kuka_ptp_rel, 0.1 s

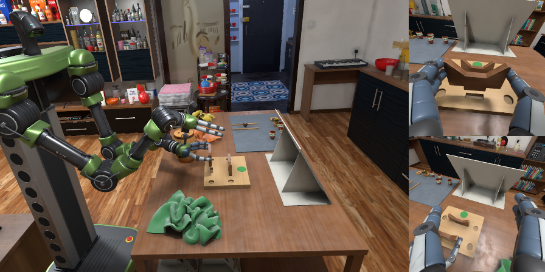R joints -12 39 99 50 -88 63, 747 37 1099, 83 39 -39, 48 -86 17, 126, tips 0 -75 146, 12 74 147, -12 74 147. L joints -10 3 110 32 -37 68, 694 129 923, 96 20 -20, 20 -98 -1, 105, tips 0 61 146, 12 -62 147, -12 -61 148. Torso joints 496. Base. Camera 924 -937 1552, -20 87 -44, 98 19 -6

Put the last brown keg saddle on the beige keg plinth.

L: PTP_REL {A1 0.02, A2 -0.16, A3 -0.78, A4 0.82, A5 0.76, A6 -0.99}
L: GRIP(90.7)
